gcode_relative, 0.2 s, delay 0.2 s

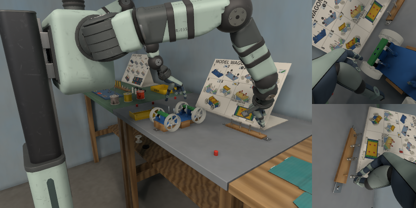R 617 -307 58, 38 -16 -91, 50 87 6, 0, tips 13 28 105, 14 45 106, 5 37 60, -9 33 54. L 485 49 108, -2 1 -100, -97 24 2, 61, tips 12 10 103, 13 -89 104, 6 -37 63, -8 -34 56. Base. Camera -120 -728 374, 51 81 -28, 84 -54 -4

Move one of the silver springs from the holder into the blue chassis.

T1 G91 G1 X-19.8 Y28.9 Z10.8 A0.1 B0.0 C6.0 S0.0
T2 G91 G1 X-12.1 Y26.4 Z7.5 A0.1 B-0.1 C-7.3 S60.2
